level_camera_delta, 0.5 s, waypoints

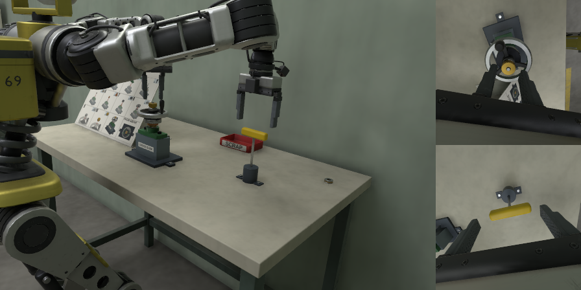R 120 201 913, 0 100 0, 75 0 -67, 104. L -194 177 1055, 0 100 0, -95 0 -32, 38. Base. Camera 388, 2 30 95, 100 -6 0

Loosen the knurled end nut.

R500500501 L500525500500499500500 B500500500
